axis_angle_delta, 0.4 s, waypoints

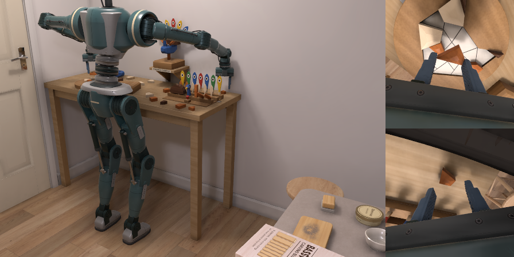R 575 -395 47, 0 0 -100, 49 -87 0, 53. L 301 467 91, 0 -1 -100, 60 -80 0, 46. Base. Camera -1442 -1465 643, 78 51 -36, 54 -84 0

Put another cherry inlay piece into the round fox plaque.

right position: 0.0 0.0 -0.1
left position: 0.1 6.0 -2.0; rotation: 0.38 0.31 0.87 0.8; gripper: 4.3
base: 0.0 0.1 0.0
